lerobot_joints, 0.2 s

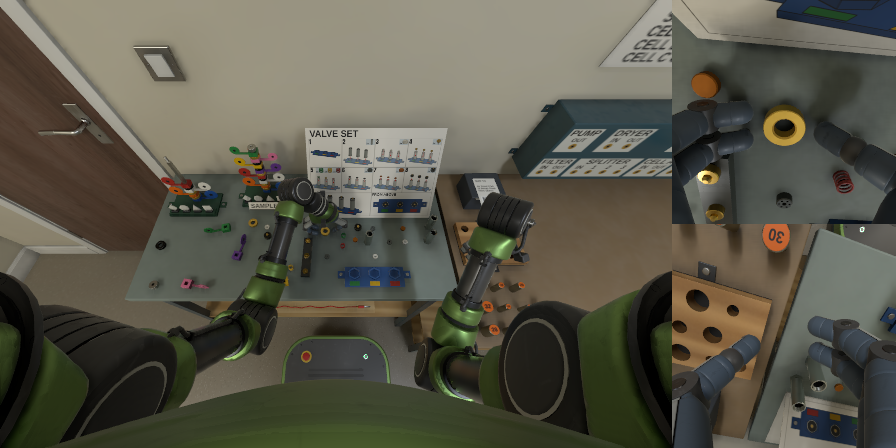R joints 20 -3 136 -29 -102 -147, 384 -390 914, 0 0 -100, -38 93 0, 38, tips 0 -28 145, 12 27 147, -12 27 147. L joints -15 11 96 39 -94 112, 511 36 783, 0 0 -100, -1 -100 0, 43, tips 0 30 129, 12 -30 130, -12 -29 131. Torso joints 562. Base. Head 0 60. Camera 100 -1 1551, 50 0 -87, 0 -100 0
{"right_j1.pos": 20.5, "right_j2.pos": -2.5, "right_j3.pos": 136.5, "right_j4.pos": -29.1, "right_j5.pos": -102.3, "right_j6.pos": -147.2, "right_grip.pos": 30, "right_thumb_x.pos": 0.0, "right_thumb_y.pos": -27.9, "right_thumb_z.pos": 145.3, "right_index_x.pos": 11.5, "right_index_y.pos": 27.1, "right_index_z.pos": 147.0, "right_middle_x.pos": -11.5, "right_middle_y.pos": 27.1, "right_middle_z.pos": 146.7, "left_j1.pos": -14.8, "left_j2.pos": 10.7, "left_j3.pos": 96.4, "left_j4.pos": 38.6, "left_j5.pos": -94.1, "left_j6.pos": 111.7, "left_grip.pos": 34, "left_thumb_x.pos": 0.0, "left_thumb_y.pos": 30.3, "left_thumb_z.pos": 129.2, "left_index_x.pos": 11.5, "left_index_y.pos": -29.6, "left_index_z.pos": 130.4, "left_middle_x.pos": -11.5, "left_middle_y.pos": -29.5, "left_middle_z.pos": 130.5, "t1.pos": 562.3, "forward.pos": 0.0, "left.pos": 0.0, "turn_left.pos": 0.0, "pan.pos": -0.1, "tilt.pos": 60.0}

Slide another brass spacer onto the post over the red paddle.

{"right_j1.pos": 20.4, "right_j2.pos": -2.5, "right_j3.pos": 136.4, "right_j4.pos": -29.1, "right_j5.pos": -102.3, "right_j6.pos": -147.2, "right_grip.pos": 30, "right_thumb_x.pos": 0.0, "right_thumb_y.pos": -28.0, "right_thumb_z.pos": 145.3, "right_index_x.pos": 11.5, "right_index_y.pos": 27.0, "right_index_z.pos": 147.0, "right_middle_x.pos": -11.5, "right_middle_y.pos": 27.2, "right_middle_z.pos": 146.7, "left_j1.pos": -14.8, "left_j2.pos": 10.6, "left_j3.pos": 96.1, "left_j4.pos": 38.6, "left_j5.pos": -93.7, "left_j6.pos": 111.5, "left_grip.pos": 34, "left_thumb_x.pos": 0.0, "left_thumb_y.pos": 29.9, "left_thumb_z.pos": 128.4, "left_index_x.pos": 11.5, "left_index_y.pos": -29.1, "left_index_z.pos": 130.1, "left_middle_x.pos": -11.5, "left_middle_y.pos": -29.5, "left_middle_z.pos": 130.5, "t1.pos": 562.3, "forward.pos": 0.0, "left.pos": 0.0, "turn_left.pos": 0.0, "pan.pos": -0.1, "tilt.pos": 60.0}
